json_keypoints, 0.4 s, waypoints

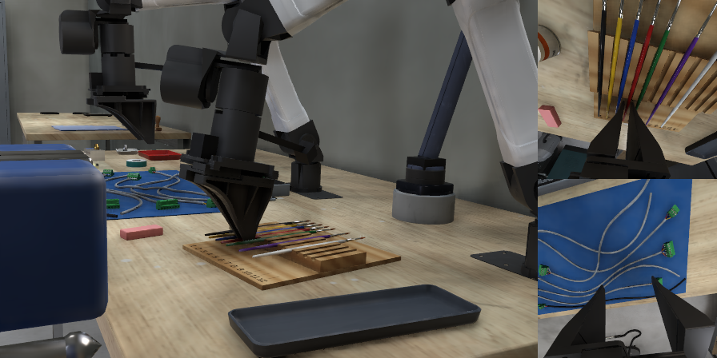R 396 -296 116, -3 -1 -100, 0 100 -1, 75. L 356 93 23, 18 3 -98, -19 98 -1, 11. Camera 624 728 197, -42 -90 -15, -91 42 3
{"right": {"points": [399.8, -295.6, 236.4, 396.5, -344.0, 116.8, 396.5, -249.0, 116.1]}, "left": {"points": [334.6, 89.1, 141.4, 353.4, 107.7, 23.4, 359.2, 77.5, 23.6]}}

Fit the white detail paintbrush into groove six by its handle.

{"right": {"points": [399.8, -295.5, 236.4, 396.5, -343.9, 116.8, 396.5, -248.9, 116.1]}, "left": {"points": [329.5, 109.6, 163.5, 347.8, 128.2, 45.3, 353.5, 97.5, 45.5]}}
